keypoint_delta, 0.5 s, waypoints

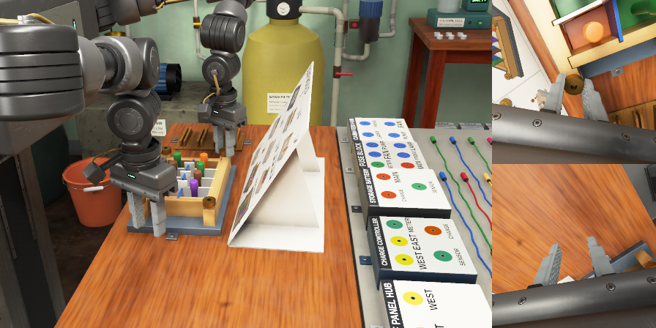R -176 501 758, 0 100 0, -83 0 56, 38. L -61 551 1159, 0 100 0, -76 0 65, 25. Base. Camera 624, -1 45 89, 100 2 0

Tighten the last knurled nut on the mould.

R501500500 L501501500492500510509500490 B500500500
